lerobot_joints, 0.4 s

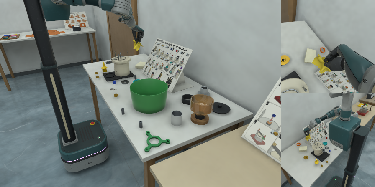R joints 76 37 -100 101 42 -53 62, 570 -32 987, 0 -1 -100, 94 34 -1, 0, tips 16 41 125, 22 51 125, 6 48 126, -10 43 56, -22 42 51. Torso joints 843. Base. Camera -42 -1395 1333, 36 80 -48, 90 -43 -4
{"j1.pos": 76.5, "j2.pos": 36.6, "j3.pos": -99.9, "j4.pos": 100.7, "j5.pos": 41.7, "j6.pos": -53.3, "j7.pos": 62.3, "grip.pos": 0, "thumb_x.pos": 15.5, "thumb_y.pos": 40.7, "thumb_z.pos": 124.7, "index_x.pos": 22.2, "index_y.pos": 51.1, "index_z.pos": 125.3, "middle_x.pos": 5.9, "middle_y.pos": 47.9, "middle_z.pos": 125.7, "ring_x.pos": -10.2, "ring_y.pos": 43.1, "ring_z.pos": 55.9, "little_x.pos": -21.9, "little_y.pos": 42.1, "little_z.pos": 50.7, "t1.pos": 843.0, "forward.pos": 0.0, "left.pos": 0.0, "turn_left.pos": 0.0}

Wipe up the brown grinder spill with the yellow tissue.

{"j1.pos": 71.4, "j2.pos": 49.7, "j3.pos": -100.8, "j4.pos": 117.4, "j5.pos": 29.7, "j6.pos": -62.5, "j7.pos": 77.8, "grip.pos": 0, "thumb_x.pos": 18.2, "thumb_y.pos": 70.9, "thumb_z.pos": 110.3, "index_x.pos": 19.7, "index_y.pos": 37.4, "index_z.pos": 119.1, "middle_x.pos": 4.2, "middle_y.pos": 34.2, "middle_z.pos": 116.7, "ring_x.pos": -10.6, "ring_y.pos": 42.5, "ring_z.pos": 55.8, "little_x.pos": -21.5, "little_y.pos": 42.1, "little_z.pos": 50.6, "t1.pos": 842.7, "forward.pos": -0.1, "left.pos": 0.0, "turn_left.pos": 0.0}
